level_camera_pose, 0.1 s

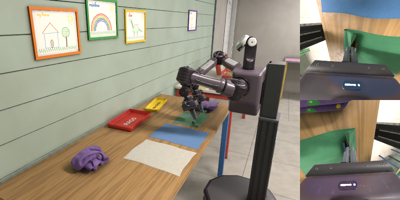R 403 655 1757, 32 90 -29, 78 -42 -47, 2. L 327 656 1625, 40 91 -14, -78 42 47, 2. Base. Camera 1486, 0 31 95, 100 0 0
R601664689532590471578458453002 L582664656540591486422542547002 B500500500

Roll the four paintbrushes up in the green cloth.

R600664690532590471578457454000 L581664656541590485423543546000
